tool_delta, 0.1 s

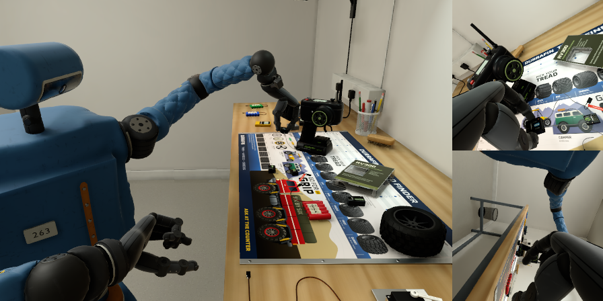R -82 370 451, 86 44 27, -20 -20 96, 28, tips 17 15 124, 26 77 125, 6 44 75, -13 41 67. L 175 303 955, -14 99 0, -89 -13 -44, 7, tips 16 -30 123, 25 -61 124, 6 -45 63, -14 -43 57. Camera 1333, -1 37 93, 100 3 0

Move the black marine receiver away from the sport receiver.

R500500500500500500499t500500500i500499499m500500500r500500500 L506507499492496515493t502488496i499511496m500500500r500500500
